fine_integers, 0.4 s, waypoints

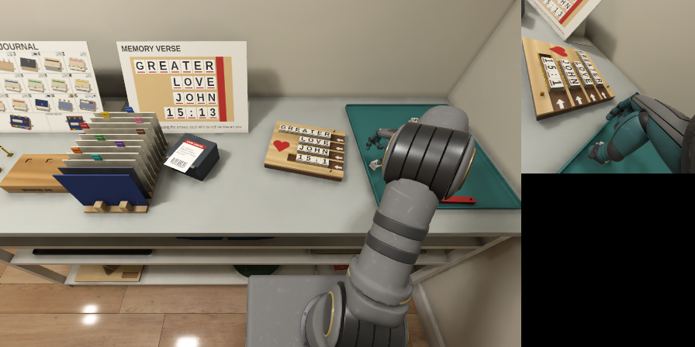R 512 -188 79, -8 16 -98, 97 26 -4, 33, tips 13 8 104, 13 71 106, 5 36 62. Base. Head 0 53. Camera 14 158 633, 61 0 -79, 0 -100 0
51163,-18761,7899,-18172,-23586,-1191,3334,1281,766,10442,1264,7085,10558,473,3636,6209,0,0,0,-9,9189

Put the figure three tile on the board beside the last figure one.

52501,-23205,5461,-16597,-26710,19,3347,1292,742,10441,1267,7104,10559,471,3637,6220,-13,22,-1,-12,9187
